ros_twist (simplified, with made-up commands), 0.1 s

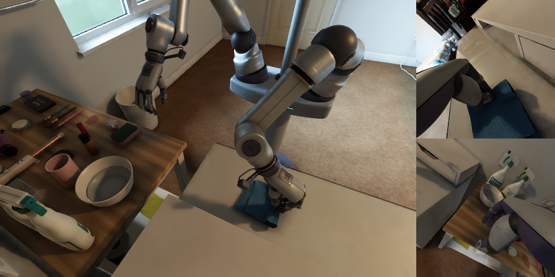R 531 -301 911, -3 0 -100, 100 9 -3, 44, tips 17 21 137, 25 81 138, 6 82 138, -15 82 134. L 597 208 769, 0 5 -100, 9 -99 -5, 0, tips 16 -39 137, 23 -55 138, 6 -56 138, -12 -53 134. Camera 924 191 1358, -56 -40 -73, -54 84 -5

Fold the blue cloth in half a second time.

right_twist: {linear: {x: 0.000, y: 0.000, z: 0.000}, angular: {x: 0.00, y: 0.00, z: 0.00}}
right_gripper: {position: 0.045}
right_thumb: {thumb_x: 0.000, thumb_y: 0.000, thumb_z: 0.000}
right_index: {index_x: 0.000, index_y: 0.000, index_z: 0.000}
right_middle: {middle_x: 0.000, middle_y: 0.000, middle_z: 0.000}
right_ring: {ring_x: 0.000, ring_y: 0.000, ring_z: 0.000}
left_twist: {linear: {x: 0.001, y: 0.010, z: -0.003}, angular: {x: 0.03, y: -0.01, z: 0.01}}
left_gripper: {position: 0.000}
left_thumb: {thumb_x: 0.000, thumb_y: 0.000, thumb_z: 0.000}
left_index: {index_x: 0.000, index_y: 0.000, index_z: 0.000}
left_middle: {middle_x: 0.000, middle_y: 0.000, middle_z: 0.000}
left_ring: {ring_x: 0.000, ring_y: 0.000, ring_z: 0.000}
